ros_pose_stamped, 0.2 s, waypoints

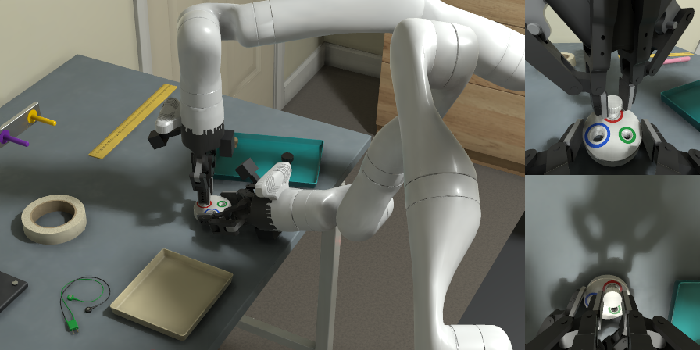R 650 26 856, 0 0 -100, 40 -92 0, 23. L 621 28 821, 93 -1 -36, -1 -100 0, 69. Camera -96 1053 1813, 42 -69 -59, -85 -52 0
right_pose: {position: {x: 0.6503, y: 0.0257, z: 0.8555}, orientation: {x: -0.979, y: -0.203, z: 0.001, w: 0.001}}
right_gripper: {position: 0.0228}
left_pose: {position: {x: 0.6214, y: 0.0276, z: 0.8214}, orientation: {x: 0.826, y: -0.003, z: 0.563, w: 0.001}}
left_gripper: {position: 0.0692}

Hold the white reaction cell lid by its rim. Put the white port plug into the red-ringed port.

right_pose: {position: {x: 0.6514, y: 0.0256, z: 0.8545}, orientation: {x: -0.996, y: -0.091, z: 0.001, w: 0.001}}
right_gripper: {position: 0.0147}
left_pose: {position: {x: 0.6212, y: 0.0276, z: 0.8210}, orientation: {x: 0.826, y: -0.002, z: 0.563, w: 0.002}}
left_gripper: {position: 0.0604}
